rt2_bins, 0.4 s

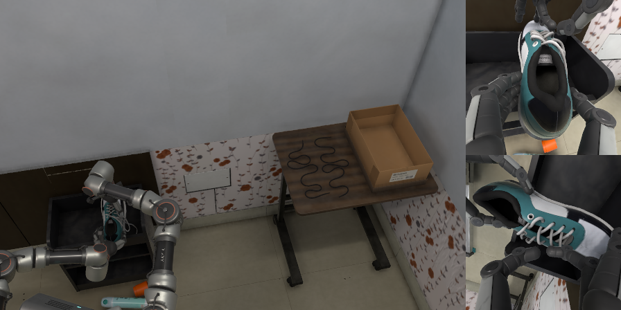R 679 -232 530, -8 -2 -100, 96 27 -8, 8, tips 0 -14 128, 23 103 129, 0 12 130, -23 99 132. L 602 -184 470, 84 -34 -43, -38 -93 -1, 74, tips 0 48 145, 23 -41 147, 0 -43 146, -23 -47 147. Base. Camera -541 -318 2212, 60 -22 -77, -36 -93 -2

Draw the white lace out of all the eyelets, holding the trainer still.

0 124 134 140 128 129 84 238 128 128 128 128 129 127 128 128 128 128 127 129 128 128 128 128 128 128 135 128 128 128 128 128 128 128 128 128 128 128 128 128 128 128
